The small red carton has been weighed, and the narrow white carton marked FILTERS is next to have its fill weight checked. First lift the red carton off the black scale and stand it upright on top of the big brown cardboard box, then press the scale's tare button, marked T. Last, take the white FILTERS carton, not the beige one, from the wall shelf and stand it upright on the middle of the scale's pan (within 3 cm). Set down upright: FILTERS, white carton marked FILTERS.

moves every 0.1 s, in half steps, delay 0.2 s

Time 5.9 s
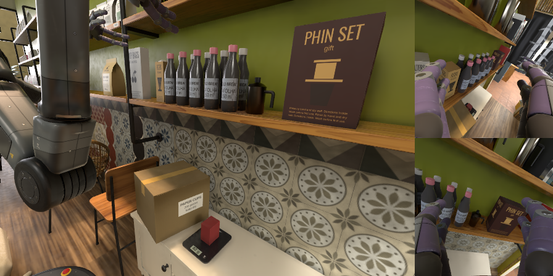C516 R486448385575507565562458433151t522413676i522587676m478587676r478413676e424549332 L383438502598507481485465408151t522588676i522412676m478412676r478588676e269527516

hold
R500502500 L500502500
R500508500e500510500 L500508500e500510500
R500518500e500518500 L500518500e500518500
R500528500e501528498 L500526500e500528500
R500534500e501534498 L500534500e500536500
R500542500e499542502 L500542500e498542499
R500550500e494550505 L500550500e495548496
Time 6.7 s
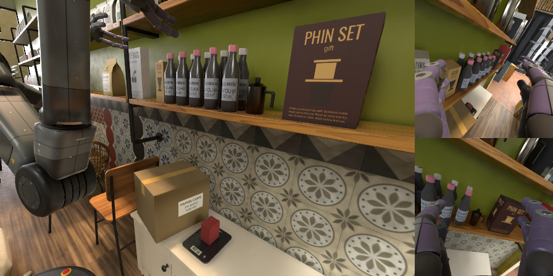C516 R486452385575507565562458433151t522413676i522587676m478587676r478413676e424552333 L383442502598507481485465408151t522588676i522412676m478412676r478588676e268531516

R500550500e492550504 L499550502e495548496
R500544500e497544500 L499544502e498544499
R500540500e501540498 L498540499e502540501
R500540500e501540498 L501540498e502540501
R500540500e500540500 L500540500e500540500
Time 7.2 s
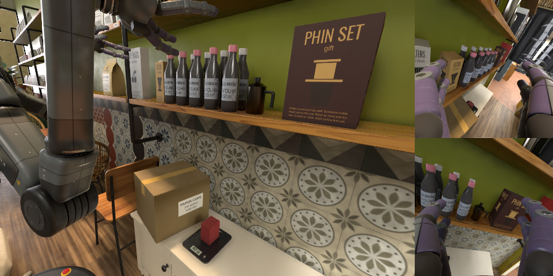C516 R486465385575507565562458433151t522413676i522587676m478587676r478413676e423565333 L383455503598507481485465408151t522588676i522412676m478412676r478588676e268544515

R500538500e501538498 L500538500e500538500
R497540500e500540500 L500540500e500540500
R497540500e500540500 L500540500e500540500
R500538500e501538498 L500538500e500540500
R500536500e503536500 L498536499e502538501
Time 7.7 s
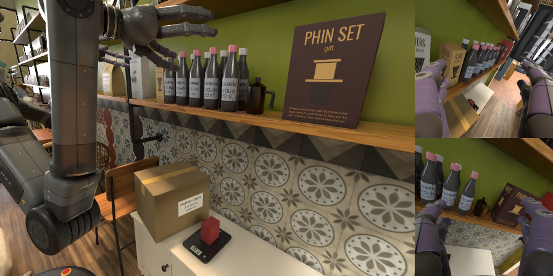C516 R486475385575507565562458433151t522413676i522587676m478587676r478413676e423576333 L383465502598507481485465408151t522588676i522412676m478412676r478588676e268555515

R500540500e500540500 L500540500e500540500
R500540500e500540500 L500540500e500540500
R500538500e501538498 L500538500e500540500
R500540500e500540500 L500540500e500540500
R500542500e499542502 L500542500e498542499
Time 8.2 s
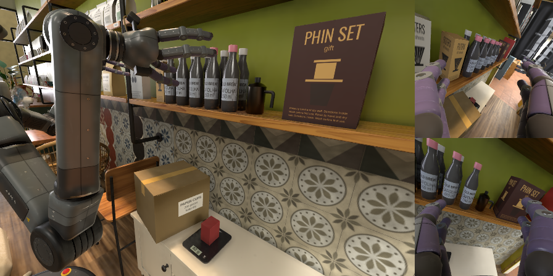C516 R485487385575507565562458433151t522413676i522587676m478587676r478413676e423587333 L383477502598507481485465408151t522588676i522412676m478412676r478588676e268566515

R500538500e500538500 L500540500e500540500
R500536500e501538498 L498538499e500538500
R498538499e501538498 L498538499e500538500
R498538499e503538500 L500538500e502538501
R500540500e500540500 L500540500e500540500
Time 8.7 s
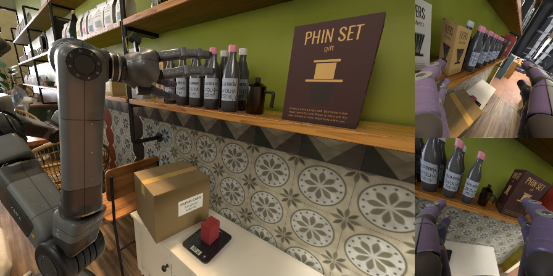C516 R486498385575507565562458433151t522413676i522587676m478587676r478413676e423598333 L383488502598507481485465408151t522588676i522412676m478412676r478588676e268577515

R502540501e500540500 L500540500e500540500
R500540500e500540500 L499540502e500540500
R498540499e500540500 L500538500e500540500
R500536500e503536500 L500536500e502536501
R500528500e508528496 L500528500e505530504
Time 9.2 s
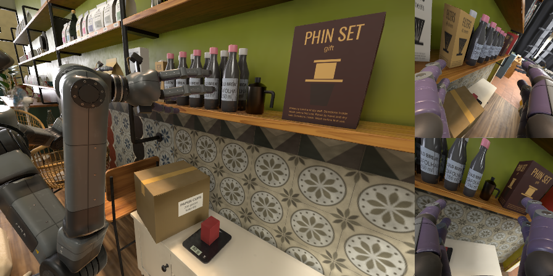C516 R486509385575507565562458433151t522413676i522587676m478587676r478413676e423609333 L383499502598507481485465408151t522588676i522412676m478412676r478588676e268588515

R500518500e509520494 L500518500e506522505
R500510500 L500508500
L498502499
R498500499
hold
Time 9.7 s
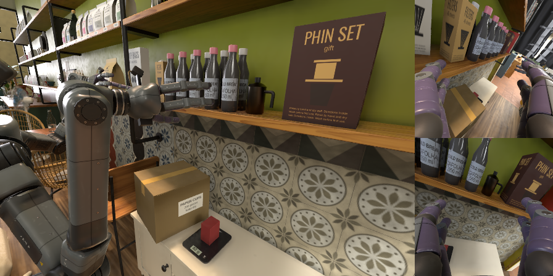C516 R486515385575507565562458433151t522413676i522587676m478587676r478413676e424616332 L383505503598507481485465408151t522588676i522412676m478412676r478588676e269594516

hold
R502506501t500501500i500499500m500499500r500501500
R504528508498500506500t500509500i500491500m500491500r500509500
R505554516494502511500t500512500i500488500m500488500r500512500
R509578524492502517500t500510500i500489500m500489500r500511500
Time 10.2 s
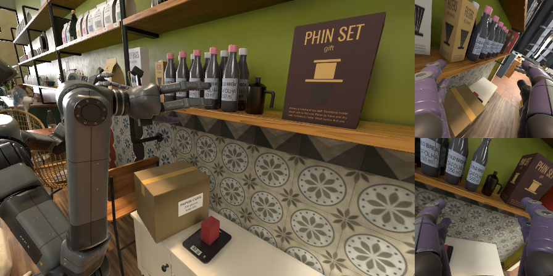C516 R486516385575507565562458433151t522413676i522587676m478587676r478413676e424616333 L383505502598507481485465408151t522588676i522412676m478412676r478588676e269594516

R513594530493502520500t500507500i500490500m500490500r500510500e462538504
R514602531492502521500t500505500i500489500m500489500r500511500e459538504
R515604534489502522500t500505500i500489500m500489500r500511500e458532499
R513602532489504522500t500506500i500489500m500489500r500511500e459526494
R512602534489504522500t500508500i500489500m500489500r500511500e462524494
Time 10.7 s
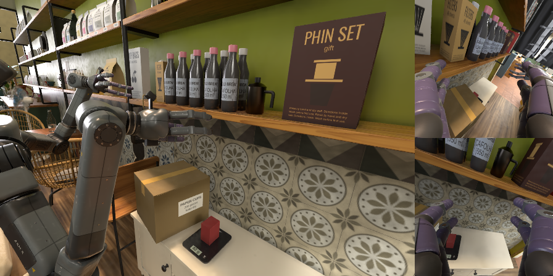C516 R489538392574522563567464435121t522428676i522569676m478569676r478431676e415625333 L383505502598507481485465408151t522588676i522412676m478412676r478588676e269594516

R512602534490502523500t500508500i500496500m500496500r500504500e465520494
R514602535490502523500t500509500i500496500m500496500r500504500e470516493
R512602537492502521500t500509500i500497500m500497500r500503500e473514492
R511600538490502520500t500503500i500489499m500489499r500511499e479510494
R511600538489502522500i500498500m500498500r500501500e484508498
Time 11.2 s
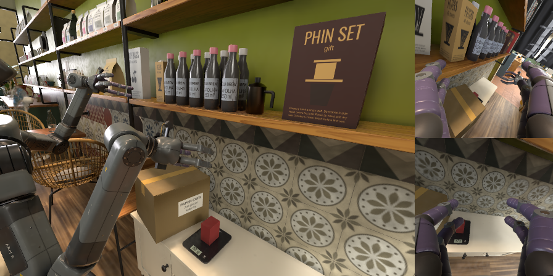C516 R492567401569543558571472436097t522440676i522556676m478556676r478444676e404631332 L383505502598507481485465408151t522588676i522412676m478412676r478588676e269594516

R511600538490502523500t500501500i500497500m500497500r500503500e487504500
R510602540492502521500t500502499i500504500m500504500r500496500e490504500
R510600540490504520500e498504503
R510600543490504520500t500501500e503502510
R510598543492502521500e505500514
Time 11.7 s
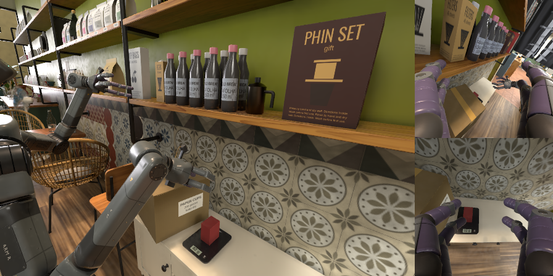C516 R495595412560561552574481436086t522445676i522551676m478551676r478449676e400633331 L383505502598507481485465408151t522588676i522412676m478412676r478588676e269594516

R510598543492502521500e508502516
R509598544492502521500e512502521
R508598546492502521500e512502527
R508598546490502520500
R506596545490502520500e531486508
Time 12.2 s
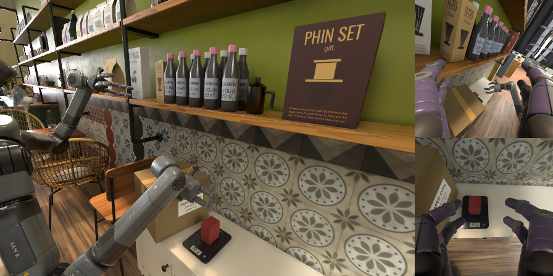C516 R498621422549574545575490435088t522446676i522553676m478553676r478447676e401634335 L383505502598507481485465408151t522588676i522412676m478412676r478588676e269595516

R508590543491502518500e533484510
R506572535494502515500
R504550525496502512500e516492512
R500524513e512492501
hold
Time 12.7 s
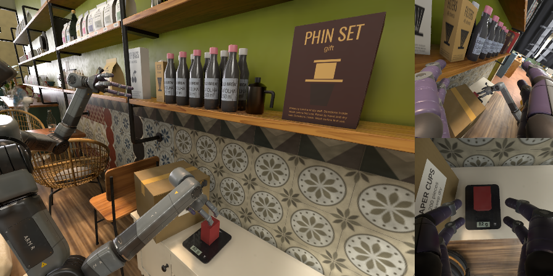C516 R499647434535586537575498434088t522446676i522553676m478553676r478447676e408632340 L383505502598507481485465408151t522588676i522412676m478412676r478588676e269594516

hold
hold
R508520506501498498500t500504500i500496500m500496500r500504500
R515542514501496498500t500505500i500495500m500495500r500505500
R517556518503494500500t500501500i500499500m500499500r500501500
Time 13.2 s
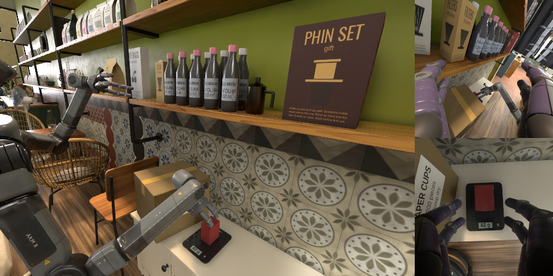C516 R500652436532588535575500433088t522446676i522553676m478553676r478447676e410631341 L383505502598507481485465408151t522588676i522412676m478412676r478588676e269594516

R518556519503494500500t500504500i500493500m500493500r500507500e495508516
R517550518t500502500i500498500m500498500r500502500e493508520
R515542516t500506499i500491499m500491499r500508499e497506518
R514538515t500500499i500501500m500501500r500499500e500502513
R512538517t500499500e509496504 L500500500
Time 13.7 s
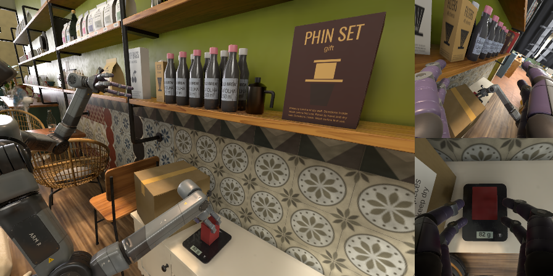C516 R504665441530588538577501437076t522452676i522547676m478547676r478453676e409632344 L383505502598507481485465408151t522588676i522412676m478412676r478588676e269594516

R511532516e514490498
R507524510e511492496
R504512505501500498500e505496496
hold
hold
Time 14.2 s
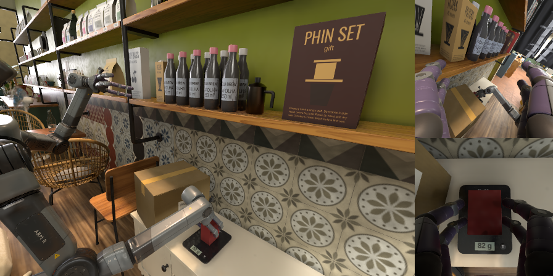C516 R507674445530587538577500437076t522452676i522547676m478547676r478453676e412630346 L383506502598507481485465408151t522588676i522412676m478412676r478588676e269594516

Rt500504500i500496500m500496500r500504500
Rt500505500i500495500m500495500r500505500
Rt500505500i500495500m500495500r500505500
Rt500505500i500495500m500495500r500505500
Rt500505500i500495500m500495500r500505500
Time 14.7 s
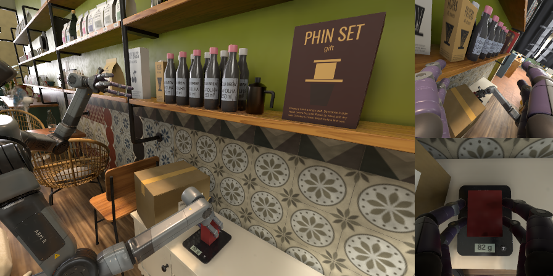C516 R508675445531587538577500437070t522455676i522545676m478545676r478455676e412630345 L383506502598507481485465408151t522588676i522412676m478412676r478588676e269595516

Rt500505500i500495500m500495500r500505500
Rt500505500i500495500m500495500r500505500
Rt500505500i500499500m500495500r500505500
Rt500503499i500495499m500496499r500504499
Rt500508498i500486497m500487497r500512497
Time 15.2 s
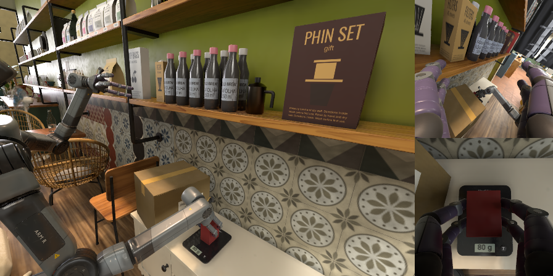C516 R508675445531587538577500437058t522462676i522539676m478539676r478461676e412630345 L383506502598507481485465408151t522588676i522412676m478412676r478588676e269595516

Rt500514497i500478495m500479495r500520495
Rt500515496i500477494m500477494r500522494
hold
hold
R501472498
